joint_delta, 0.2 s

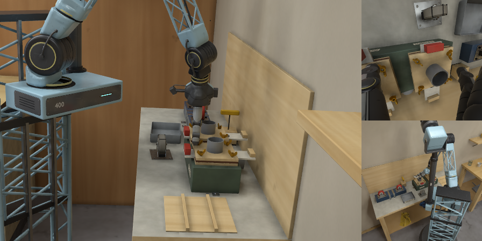R joints -30 27 4 127 36 30 -122, 435 355 169, -17 28 -95, -52 79 33, 152, tips 0 -104 170, 30 125 157, 0 91 178, -30 122 159. Torso joints 661. Camera 1333 -961 672, -57 77 -30, 79 61 6

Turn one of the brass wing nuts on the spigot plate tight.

R507502504499512509507477t500544515i500500500m500500500r500503497
